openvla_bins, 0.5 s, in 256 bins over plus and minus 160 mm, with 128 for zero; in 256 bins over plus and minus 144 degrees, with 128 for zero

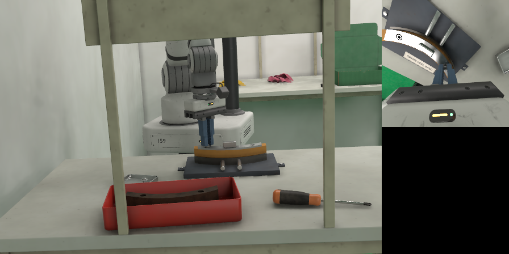R 45 39 1409, 6 98 21, -80 18 -58, 9. Camera 1255, -6 -98 -21

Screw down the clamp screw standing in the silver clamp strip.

128 128 128 128 128 128 56
